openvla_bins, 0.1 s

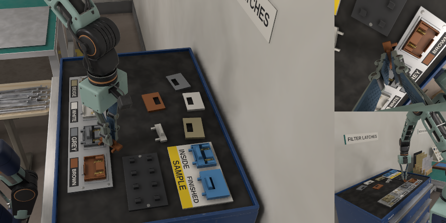R -144 61 910, -2 74 67, -57 54 -62, 7. Camera 716, 2 -74 -67

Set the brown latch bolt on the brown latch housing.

124 132 124 128 138 138 14
